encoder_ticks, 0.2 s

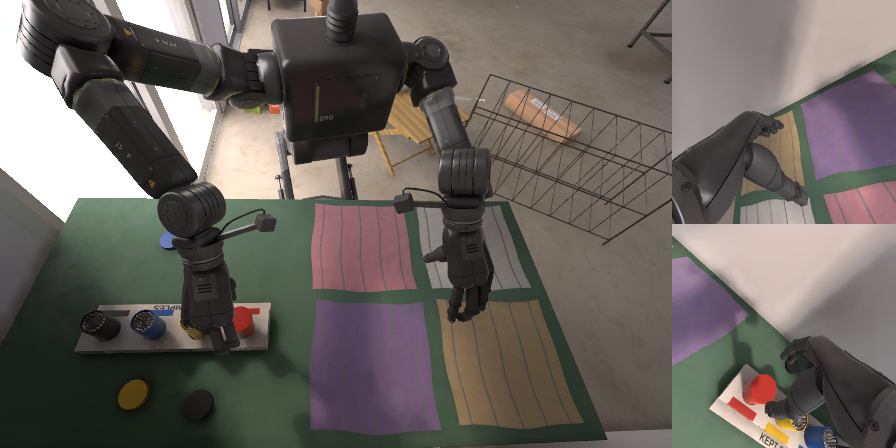R joints -26 133 21 109 83 -37 63, 532 -325 948, 0 0 -100, 99 -10 0, 70, tips 15 4 124, 23 89 126, 7 89 125, -10 41 66, -22 39 59. L joints 71 6 -35 93 22 -112 38, 576 59 987, -1 0 -100, -100 0 1, 96, tips 15 12 123, 21 -106 124, 4 -106 125, -13 -107 122, -28 -104 102. Torso joints 218. Base. Camera 739 -220 1529, -52 19 -83, 26 96 6
1749,3564,2283,3289,2991,1622,2763,70,15,4,124,23,89,126,7,89,125,-10,41,66,-22,39,59,2857,2118,1653,3111,2296,770,2485,96,15,12,123,21,-106,124,4,-106,125,-13,-107,122,-28,-104,102,218,0,0,2048

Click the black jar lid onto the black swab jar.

1711,3570,2304,3185,3075,1620,2663,70,16,4,124,23,88,126,7,89,125,-10,41,66,-21,39,59,2858,2118,1652,3109,2296,771,2485,96,15,12,123,21,-106,124,4,-106,125,-13,-107,122,-28,-104,102,218,0,0,2048
